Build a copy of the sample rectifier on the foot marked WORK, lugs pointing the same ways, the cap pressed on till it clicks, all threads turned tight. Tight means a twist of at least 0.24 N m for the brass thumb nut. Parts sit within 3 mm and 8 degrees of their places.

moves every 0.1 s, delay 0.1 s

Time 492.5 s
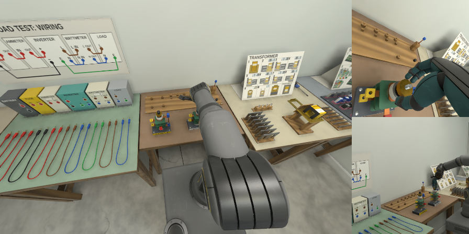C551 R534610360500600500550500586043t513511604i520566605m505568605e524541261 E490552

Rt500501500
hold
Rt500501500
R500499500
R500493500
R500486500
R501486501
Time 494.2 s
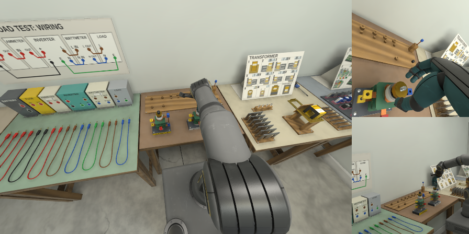C551 R534607360500600500550500586042t513512604i520567605m505567605e524541260 E490552

hold
R509493501500496500500t500502500i500498500m500498500
R518487504500492500500t500505500i500495500m500495500
R527489514500485500500i500495500
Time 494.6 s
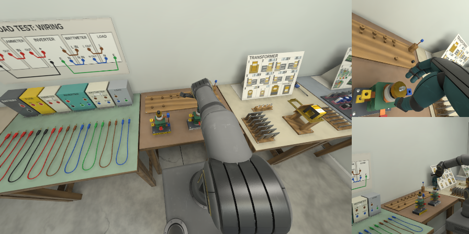C551 R536605360500600499547500588039t513513604i520565605m505566605e524541259 E490552

R531497527500481500500t500504500i500495500m501495500
R532509540500478500500t500504500i500496500m501496500
R532517548500478500500t500501500i500499500m500499500
R531524551500477500500t500503500i500498500m500498500
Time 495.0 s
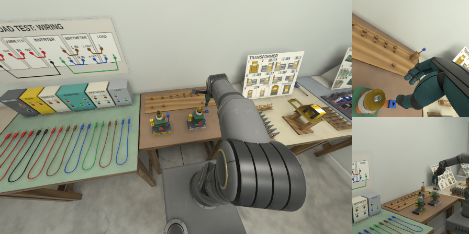C551 R546606371499600499526501597030t513518604i520560605m506560605e532539270 E490552

R531528551500477500500t500501500i500499500
R531530550501477500500t500502500i500498500
R532531548501477500500t500506499i499496499m500496499
R533531546501477500500t500501500i499500500m500499500
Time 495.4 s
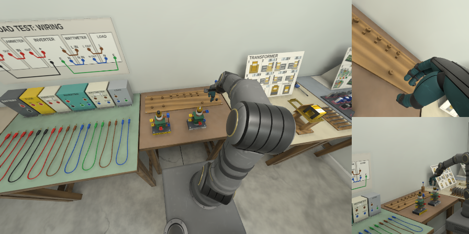C551 R556615387500600498500502600026t513520604i520558605m506559605e542542290 E490552

R533531544501476500500i500501500m500501500
R535531542501476500500m500502500
R537532539501476501500m500501500
R539532537501477501500
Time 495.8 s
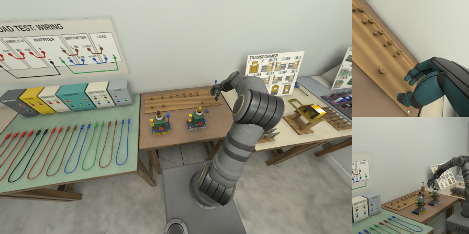C551 R567625401500600498473502596026t513520604i520559605m506559605e555552307 E490552

R539531534501479501500
R534526528501483500500
R528521521501488500500
R517513513
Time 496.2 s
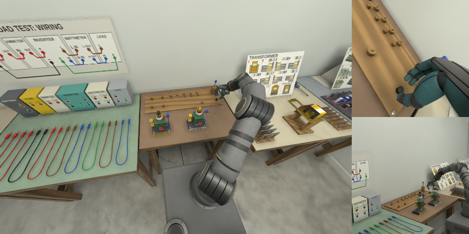C551 R578635411500600499454501589026t513520604i520559605m506559605e565570319 E490552

R508506507501497500500
hold
hold
R500500500
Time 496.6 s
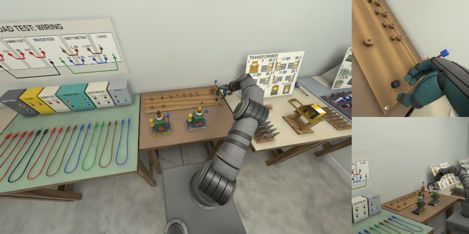C551 R580637413500600499451500587026t513520604i520559605m506559605e567574321 E490552

hold
R497502501
R490507502
R487514503
R489520502
R494520501
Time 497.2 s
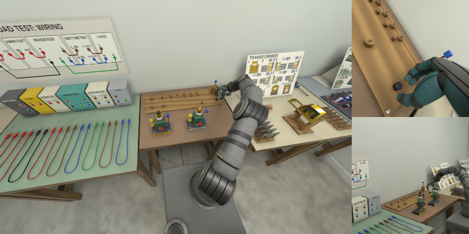C551 R578639413500600499451500587026t513520604i520559605m506559605e566574321 E490552

hold
R500506500
hold
hold
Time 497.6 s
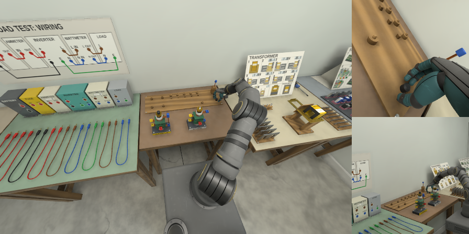C551 R577644413500600499451500587026t513520604i520559605m506559605e566575322 E490552

hold
hold
hold
R499499500
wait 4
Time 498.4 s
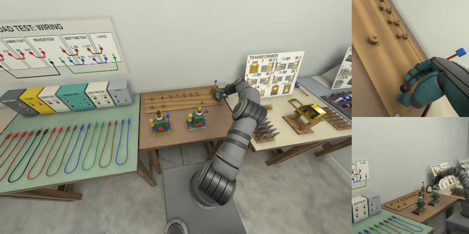C551 R577644413500600499451500587026t513520604i520559605m506559605e566575322 E490552

Rt500504500i500495500m500495500
hold
Ri500495500
Rt500504500i500495500m500495500
Ri500495500m500495500
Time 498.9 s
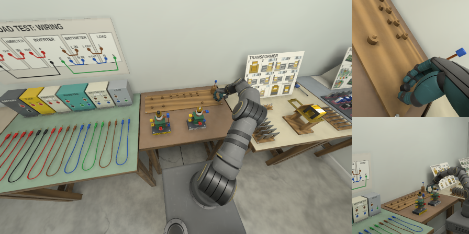C551 R577644413500600499451500587017t513524604i520553605m506554605e566575322 E490552

Rt500503500i500495500m500495500
Rt499503500i500495500m500495500
Rt499499500i500494500m500499500
Rt499500500i500497500
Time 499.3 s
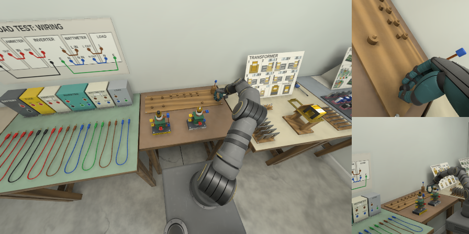C551 R577644413500600499451500587011t513525605i520548606m506550606e566575322 E490552

Rt501505499i499498499m500498499
Rt502511497i499498498m500496498
Rt502508498i499499499m500497499
Rt501507498i499498499
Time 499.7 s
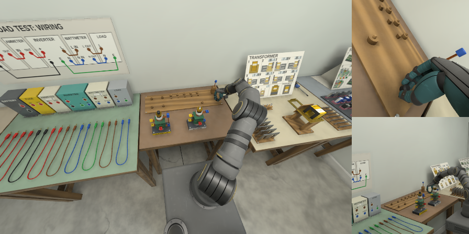C551 R577644413500600499451500587009t513527604i520548605m506549605e566575322 E490552

Ri499497499m499496498
hold
R500499500
hold
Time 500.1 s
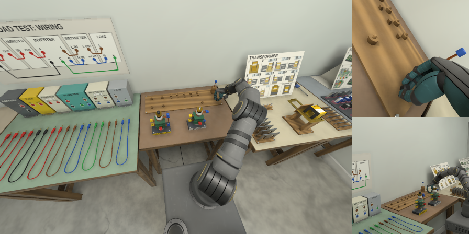C551 R577644413500600499451500587009t513527604i520548605m505549605e566575322 E490552

hold
R499494498
R496484495
R488473486501499500500
R478466473501498500500
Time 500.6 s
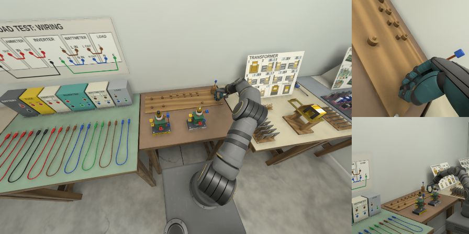C551 R576641412500600500451500587009t513527604i520548605m505549605e566571320 E490552

R469463461500496500500
R462464453500496500500t499508498i500496499m500497499
R459465450499496500500t499509498m500496499
R458466449499495500500t500510497i499495498
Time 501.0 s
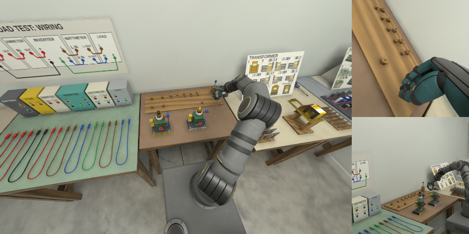C551 R566629400500600501448499586009t513527604i520548605m505549605e560554307 E490552

R458466449499495500500m500495498
R458465449499495500500t501511497i499495498m500493497
R459464449499496500500
R460463450499496500500
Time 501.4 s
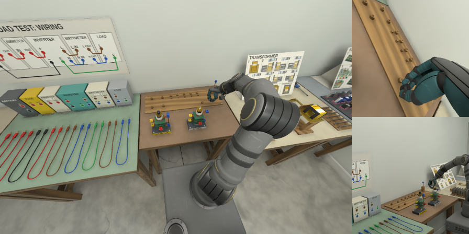C551 R553618384501600501444500583008t513527604i520547605m505549605e548543291 E490552

R460462451499495501500
R461462452499495501500
R465468457499495501500
R471480465499495501500
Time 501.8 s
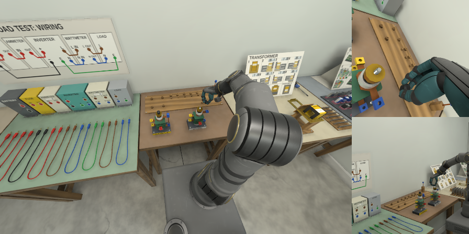C551 R540605367501600501440500580008t513527604i520547605m505549605e532539274 E490552

R480491477499496501500e476502480
R489498488
hold
hold
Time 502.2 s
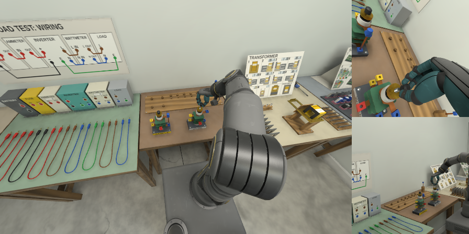C551 R534602360500600500437500578008t513527604i520547605m505549605e526540269 E490552

hold
hold
R500501501
R500503502
R500506502
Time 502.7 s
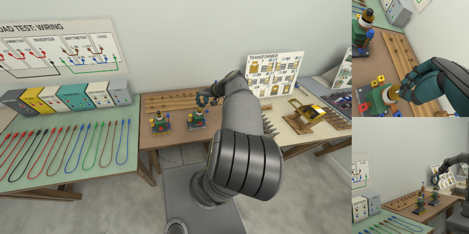C551 R533602360500600500437500578008t513527604i520547605m505549605e526540270 E490552

R500509502
R500510501
R500510500
hold
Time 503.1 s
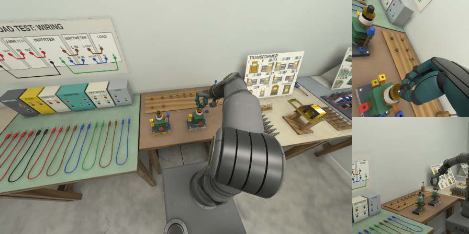C551 R533605360500600500437500578008t513527604i520547605m505549605e527540270 E490552

hold
hold
hold
Rt501508498i499497499m500495498
Rt500503499i500499499m500498499
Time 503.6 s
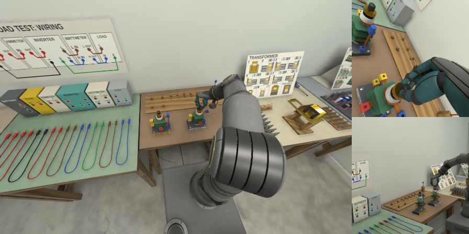C551 R533606360500600500437500578008t513527604i520547605m505549605e527539270 E490552

Rt500499500i500501500m500501500
Rt500499500i500501500
Rt500499500i500502500m500502500
Rt500498500i500503500m500503500
